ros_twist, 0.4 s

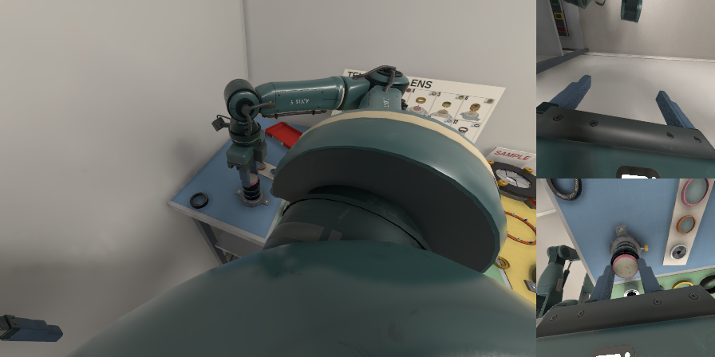R 294 -328 948, -1 0 -100, 18 -98 0, 40. L 347 152 958, 1 1 -100, 0 100 1, 110. Base. Head -58 47. Camera 72 -67 1303, 36 -58 -73, -85 -53 0

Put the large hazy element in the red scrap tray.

right_twist: {linear: {x: 0.020, y: -0.098, z: 0.022}, angular: {x: 0.00, y: 0.00, z: -0.58}}
right_gripper: {position: 0.030}
left_twist: {linear: {x: 0.000, y: 0.000, z: 0.000}, angular: {x: 0.00, y: 0.00, z: 0.00}}
left_gripper: {position: 0.110}
cmd_vel: {linear: {x: 0.000, y: 0.000}, angular: {z: 0.000}}
head: {pan: 0.00, tilt: 0.00}
